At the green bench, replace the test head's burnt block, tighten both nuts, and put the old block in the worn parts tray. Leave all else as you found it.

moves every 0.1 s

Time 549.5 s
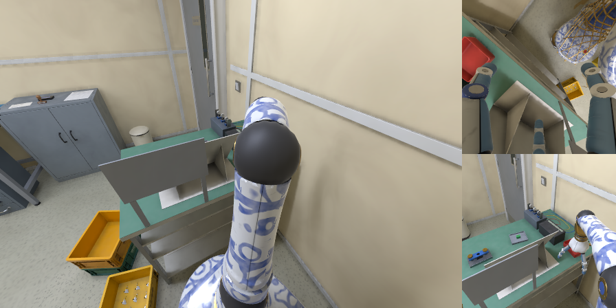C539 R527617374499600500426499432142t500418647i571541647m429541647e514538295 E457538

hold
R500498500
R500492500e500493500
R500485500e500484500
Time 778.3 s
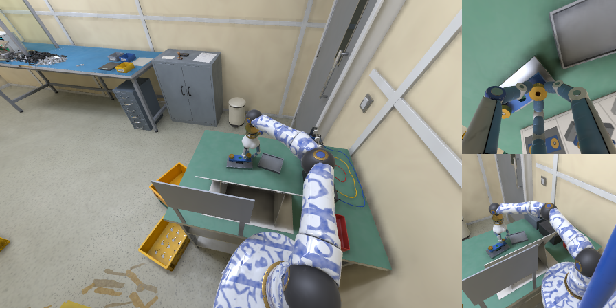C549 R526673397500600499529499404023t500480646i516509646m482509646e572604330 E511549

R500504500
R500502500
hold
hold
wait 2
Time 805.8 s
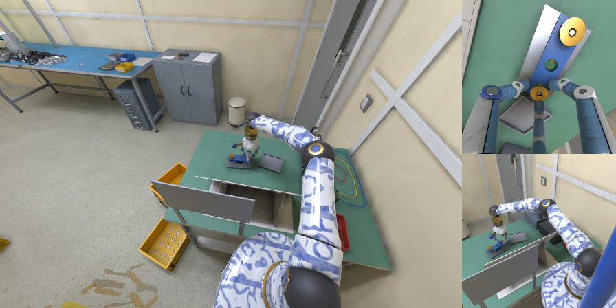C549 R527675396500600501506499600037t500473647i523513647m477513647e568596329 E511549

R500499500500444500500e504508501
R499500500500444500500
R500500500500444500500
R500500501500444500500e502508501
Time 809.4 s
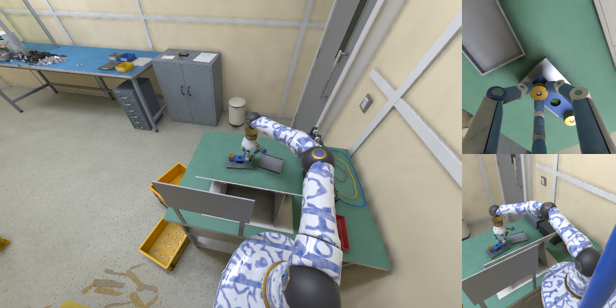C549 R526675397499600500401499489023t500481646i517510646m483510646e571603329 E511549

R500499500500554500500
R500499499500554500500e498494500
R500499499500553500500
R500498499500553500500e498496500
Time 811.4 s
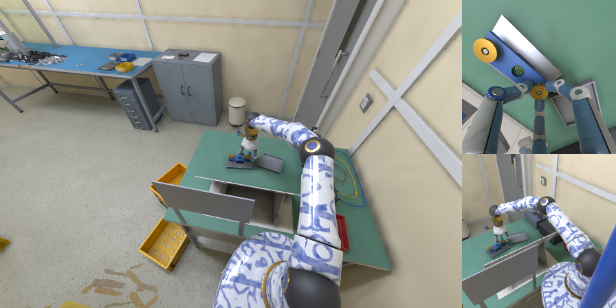C549 R526675396501600500599499517023t500480646i518510646m484510646e565592329 E511549

hold
R500499500500501500500t500515493i481491489m515487490
R500499500500506500500t500516492i479490488m517486489
R500499500500513500500
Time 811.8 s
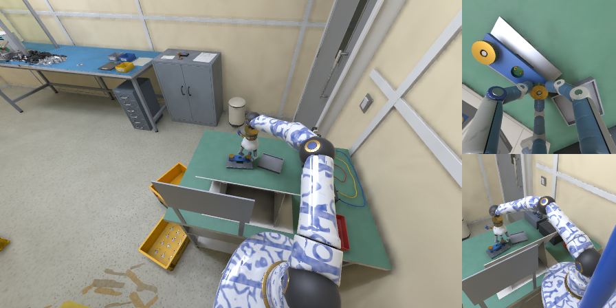C549 R526675396501600500599499511023t500481646i517510646m484510646e565591328 E511549

R500498500500519500500
R500498500500523500500e499499500
R500498500500525500500
R500498500500525500500
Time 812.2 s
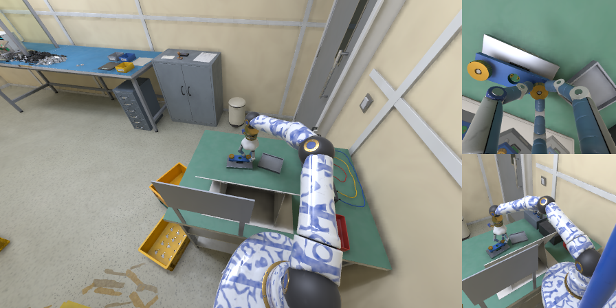C549 R525675396501600499597499477023t500480646i518508646m485511646e564591328 E511549

R500498500500521500500
R500498500500515500500i478492488m514483489
R500498499500508500500i478494489m514481489
hold
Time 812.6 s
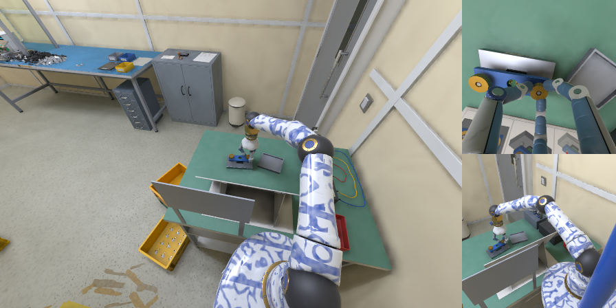C549 R525675396500600499591499460022t500481646i518506646m486513646e563589328 E511549

R499498499500501500500t501516492i478497489m513479488
hold
R499498499500500500500t501512495i483498493m513487492
R500498499500497500500t500504498i494499498m503494498
R500498499500493500500t500499500i501500500m499500500
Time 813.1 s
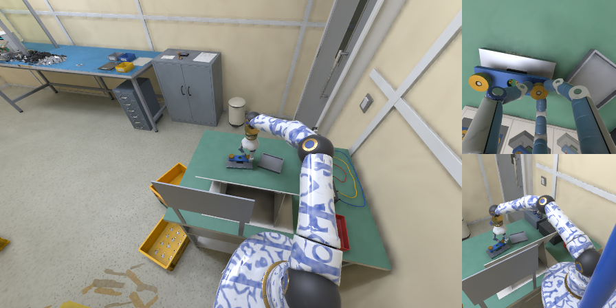C549 R525675396500600499593499462024t500480646i519507646m485514647e563589328 E511549

R500498499500483500500t500499500m499500500
R500499499500472500500t500499500i501500500m498500500e505506501
R500500499500461500500t500498499i501500499m498501499
R501500500500454500500t500495499i503502499m495502499
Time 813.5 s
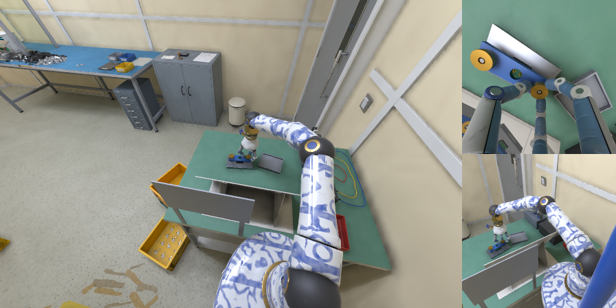C549 R526675396501600500600499508029t500477646i521508646m483514646e565591328 E511549

R500500500500450500500t500495500i503504499m495501500e506509501
R500500500500449500500i502505501m495500501
R500500501500450500500m497499501
R500500500500450500500
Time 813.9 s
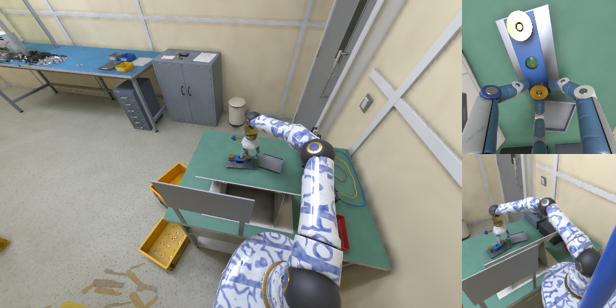C549 R526675396501600500567499574037t500473646i524513647m478514647e567594329 E511549

R500500500500450500500m499499500e505509501
R501500500500450500500
R500500500500450500500
R499500500500451500500
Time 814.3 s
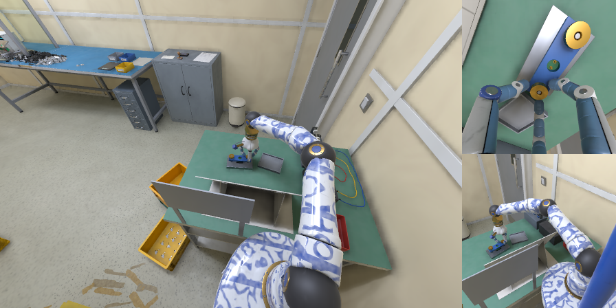C549 R527675397500600501498499600038t500473646i524513647m477513647e568597329 E511549

R500500500500459500500e503507501
R500500500500469500500
R501500499500480500500
R500499499500489500500
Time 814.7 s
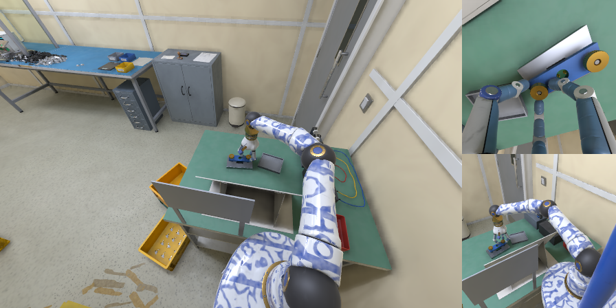C549 R527675397500600501458499591038t500473646i524513647m477513647e569599329 E511549

hold
R500500500500499500500
R500500500
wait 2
Rt500504500i495497500m505497500
hold
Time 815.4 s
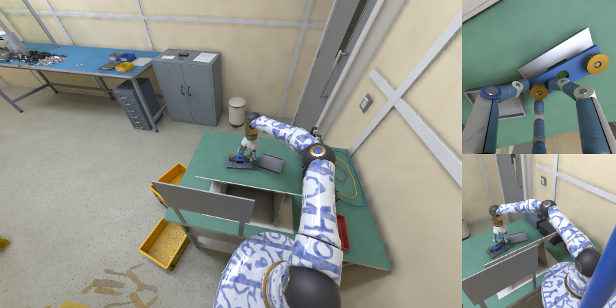C549 R527675397500600501456499590036t500474646i523513647m478513647e569599329 E511549

Rt500504501i495497500
Rt500504501i495497500m505497500
Rt500505500i495497500m501499500
Rt500506499i499500499
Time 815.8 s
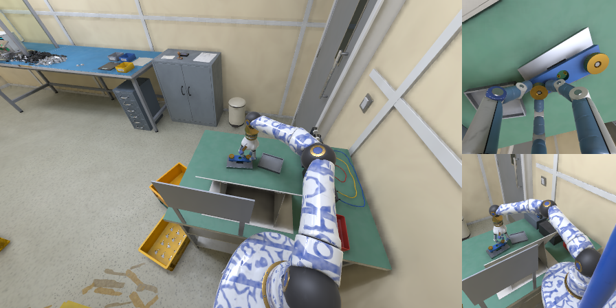C549 R527675397500600501456499590026t500480647i518510648m481511648e569599329 E511549

Rt500502499i496498498m504498498
R501500501t500510496i486492493m515491493
Rt500518491i475486485m525486485
R500499500t500524486i469483478m530483479
Ri469484479
Rt500523487
hold
Rt500522488m530485480
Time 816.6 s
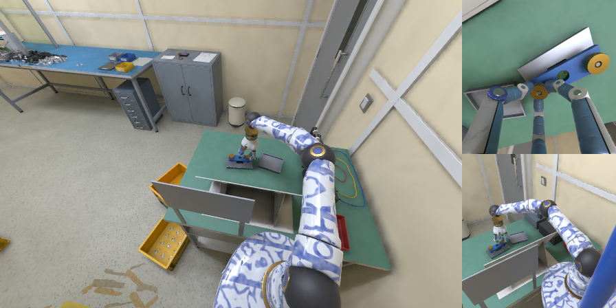C549 R527675397500600501457499590022t500482646i517509647m483509646e569599329 E511549

R500499500500502500500
R500499500500504500500
R500499500500509500500
R500499501500516500500
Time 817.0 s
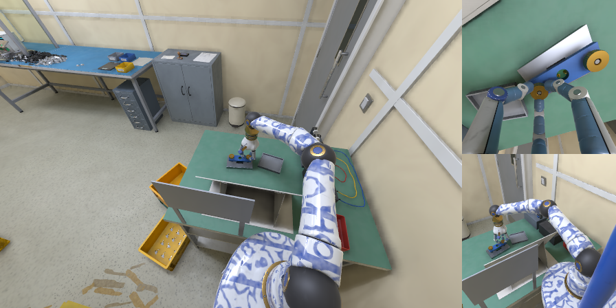C549 R527675397500600501463499593022t500482646i518508647m484510646e569598329 E511549

R500499501500520500500e498500501
R500499500500522500500i467488480m527482481
R499498500500520500500
R499498500500515500500i464492479m523479482
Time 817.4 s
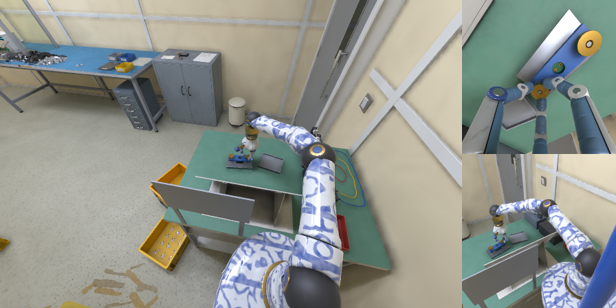C549 R527675396500600501492499600022t500482646i521504647m487513646e569597329 E511549

R499498500500510500500
Ri463494479m522478482
hold
Ri462494478m522477481
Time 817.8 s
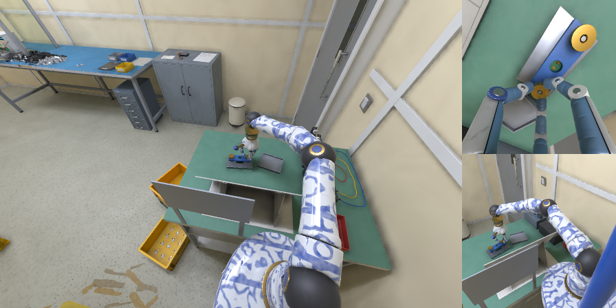C549 R527675396500600500500500600022t500482646i520505647m487513646e569597329 E511549

hold
R499499501500499500500t500512495i479495491m513489493
R499499501500496500500t500501500i500499500m501500500
R499499500500489500500t500499500i501500500m500501500
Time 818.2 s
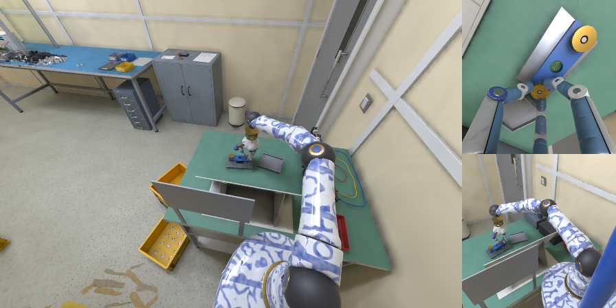C549 R527675397500600500497500600024t500481647i521505647m486513647e568597329 E511549

R499499500500478500500t500499499i501501499m499501499e502504500
R499500500500470500500t500499499i501501499m499501499
R500500500500469500500t500498499i502501500m499501499
R500500500500470500500t500493500i504505500m494502500
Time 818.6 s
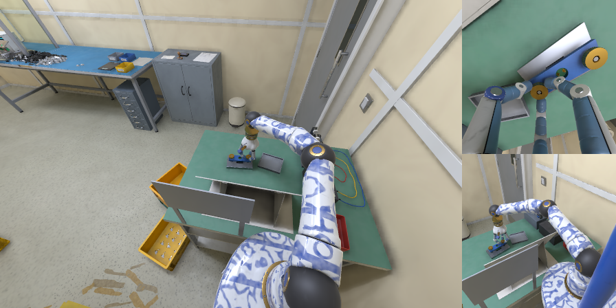C549 R527675397500600500459500591029t500478646i523506647m484515646e569598329 E511549

R500500500500471500500i502506500m493500500e503506500
R500500500500477500500t500497501
R500500500500486500500i499503500m497499500
R500500500500493500500i499502500m499499500
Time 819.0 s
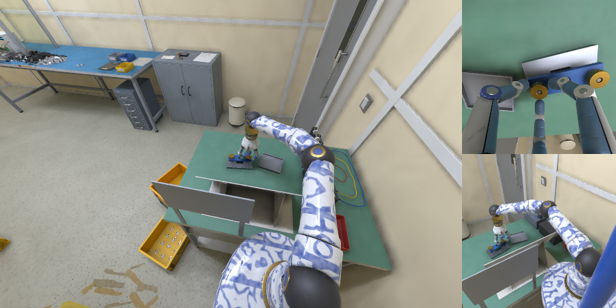C549 R527675397500600500431499573038t500473647i524512647m477514646e570600329 E511549

hold
hold
hold
Rt500506500i495498500m504497500
R500499500
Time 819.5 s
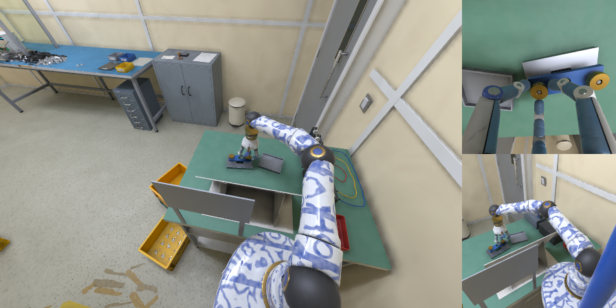C549 R527675397500600500430499571033t500476647i521512647m478513646e570600329 E511549

Rt500506500i495497500
R500499499t500506500i495497500m504498500
Rt500501499i499499499m504498500
Ri500500499m504498500
Rt500507497i493495497m505497498
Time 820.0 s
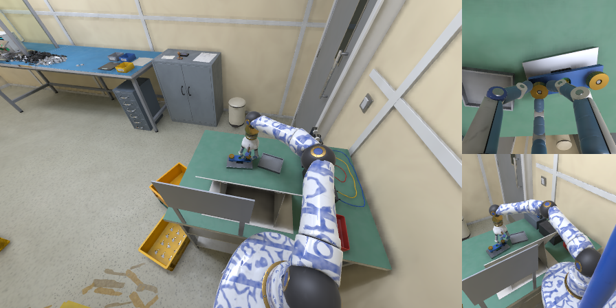C549 R527675397500600501430499571026t500480647i519511647m483510647e570600329 E511549

Rt500516494i482489491m514492492
Rt500520491i477486487m520488487
hold
R500499500500501500500
R500499500500504500500m519489489
R500499500500510500500
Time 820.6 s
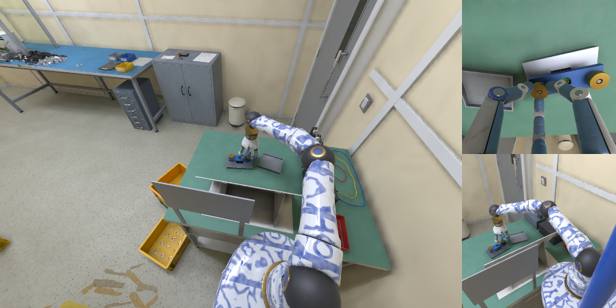C549 R527675397500600500432500573023t500482647i517511646m484510646e570600329 E511549

R500499499500516500500
R500499499500520500500t500520490i476485485m520486487
R499499500500522500500t500522488i472484482m522483484
R499499500501520500500t500525487i469485480m523480482e500499500
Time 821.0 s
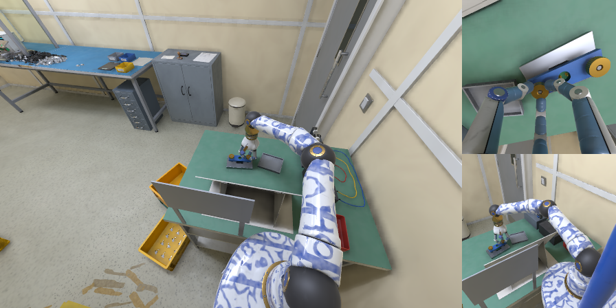C549 R527675397500600500454500589022t500482647i519507646m486513646e569598329 E511549

R500499500501515500500
R501499500500509500500i470490482m523478482
R501499500500504500500t500524487m522476482
Ri469492481m521475481
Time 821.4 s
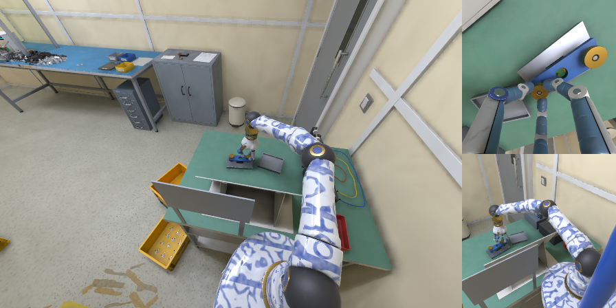C549 R527675397500600500467500595022t500482647i518505646m487514646e569598329 E511549

hold
Ri468493481m520473481
R501499500500503500500
R501499500500508500500i468494481m519472481
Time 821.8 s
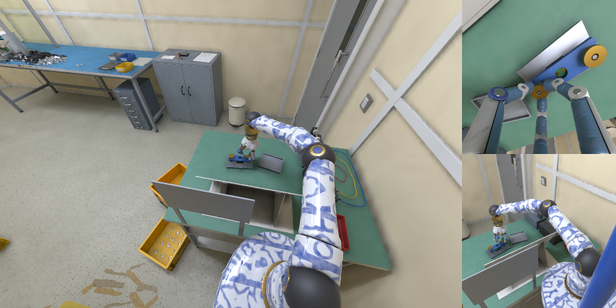C549 R527675397500600500470500595022t500482647i518506646m486514646e569598329 E511549

R501499500500513500500
R501499500500517500500i467495481m519470480
R501499500500518500500
R501499500500515500500t501524487i467496482m518469480
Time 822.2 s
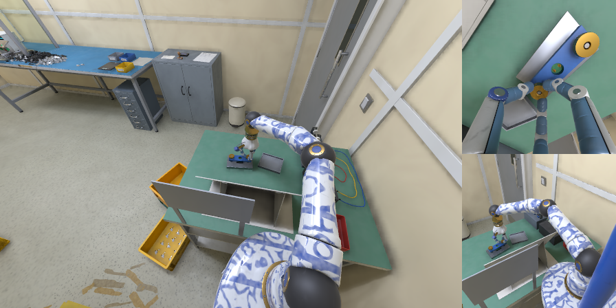C549 R527675396500600500492500600022t500482647i518505646m487515646e569597329 E511549

R501499500500510500500
Rt501524487i467498482m517467480
R501499500501503500500t501524486i467499482
Rt501525486m517466479
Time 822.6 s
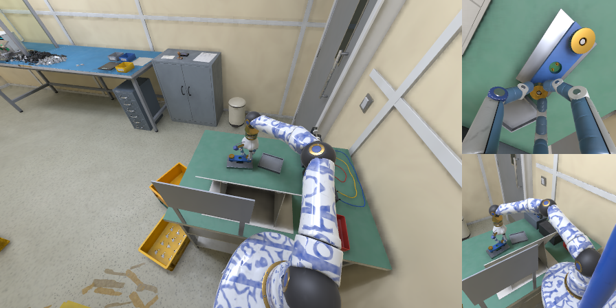C549 R527675396500600501498499600022t500481647i517507646m486514646e569596329 E511549

Rt501525486i467499482
Rt501525486i468499483m517466479
Rt501513494i483498492m512483490
Rt500501500i500499500m501500500
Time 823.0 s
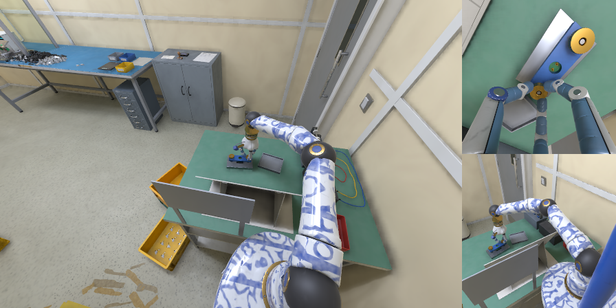C549 R527675396500600501498499600023t500481647i517507646m486515646e569596329 E511549

Rt500499500i501500500m499500500
Rt500499500i501501500m498500500
Rt500498499m497500500
Rt500498499i500502499m497500500
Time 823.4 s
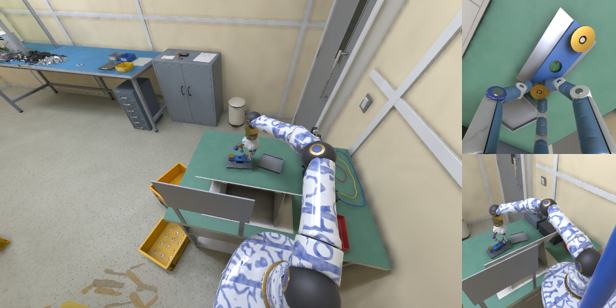C549 R527675396500600501499499600028t500478647i521508647m484516646e569596329 E511549

Rt500491499i505506499m491502500
Rt500487500i512511500m486503501
Rt500484500i516512500m483505500
Rt500483500i516510500m482507500
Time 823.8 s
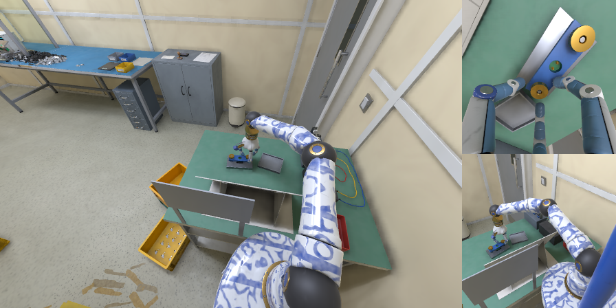C549 R527675397500600501499499600058t500463647i533519646m469519646e569596329 E511549

Rt500483500i515509500m483508500
Rt500487500i511506500m488506500
hold
Ri503502500
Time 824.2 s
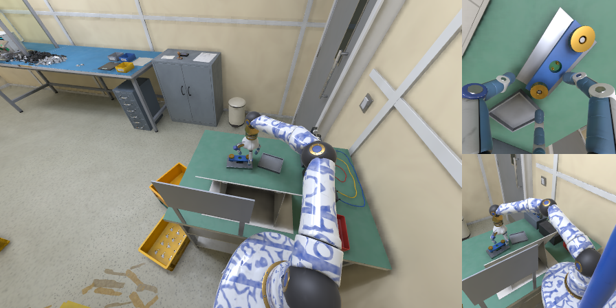C549 R527675396500600501499499600088t500448647i546526646m455526646e569596329 E511549

hold
Rm499500500
R500493500e501500500
R500481501500499500500e500495499
R499475501501491500500e500491498
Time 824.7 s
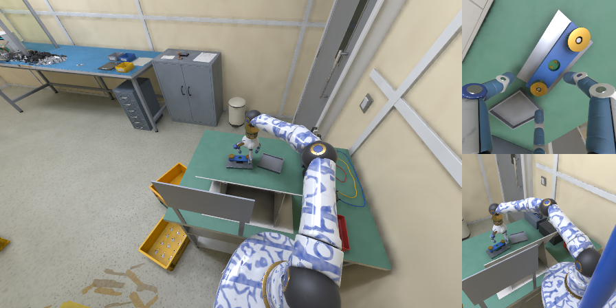C549 R527671397500600501498499600089t500447647i546526646m455526646e569595329 E511549

R497477500503477500500e504490496
R497486499505466499500e508492495
R497495498506459498500e511497495
R496500498507455498500
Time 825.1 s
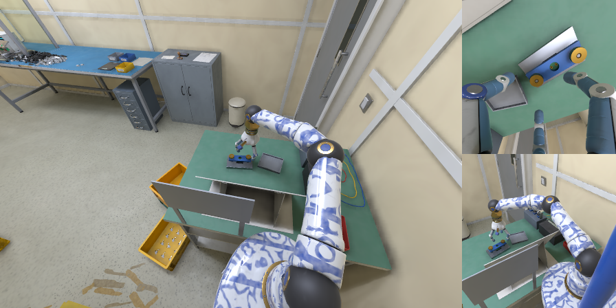C549 R526665397499600508454493589089t500447647i546526646m455526646e572592327 E511549

R495502499507454497500
R496502499508455495500e511501496
R495502499508455494500e512503496
R496501499507460494500e510502496
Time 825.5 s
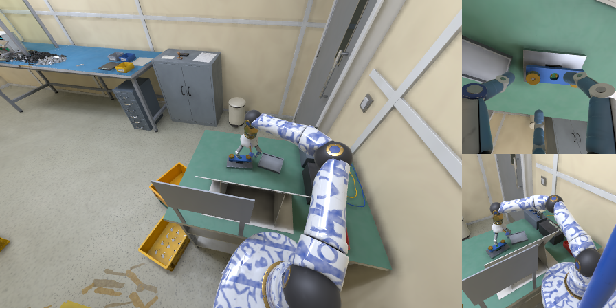C549 R524665397497598518408491538089t500447647i546526646m455526646e577593325 E511549

R497501499505468495500
R498500499504479496500
R500500500502491498500
R500500500500498500500
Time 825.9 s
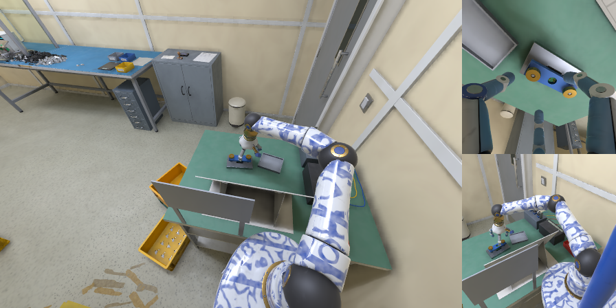C549 R523665397496597523400495506089t500447647i546526646m455526646e579592324 E511549

hold
hold
Ri514508500m486508500
Ri517510499m482510499
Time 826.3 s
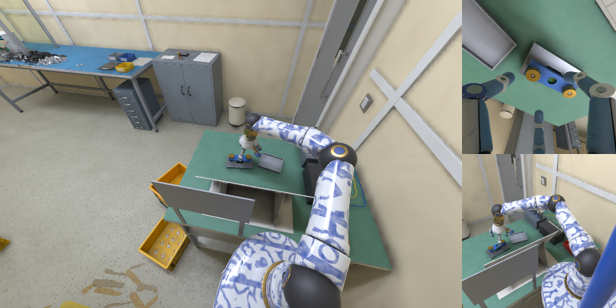C549 R522666397496597522400494506094t500447647i549528647m452528647e579592324 E511549

Ri525515494m474515494
Ri527516489m473516489
Ri523513489m477513489
Ri517509491m483510491
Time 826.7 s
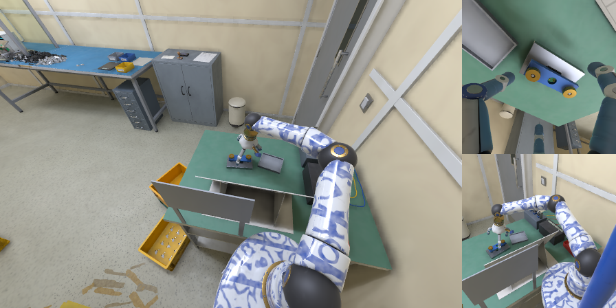C549 R522666397496597522400494506142t500448647i580546638m420546638e579592324 E511549

Ri511506494m489507494
Ri509505495m491505494
Rt500501500i508505495m491505494
Rt500502499i507504494m493504494
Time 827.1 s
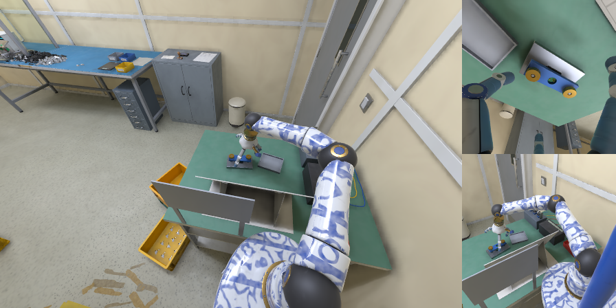C549 R522666397496597522400494506142t500447647i593554631m406554630e579592324 E511549

Rt500505499
Rt500506498
R501501500t500505497
R502508500t500504498
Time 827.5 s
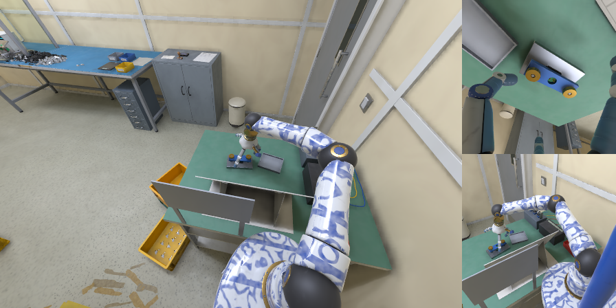C549 R523666397496597522400494506142t500453644i595555629m404556628e579592324 E511549

R502517499t500502498
R501524499t500503498
R500527500t500503497e501515504
R499522500t500503498e501514503
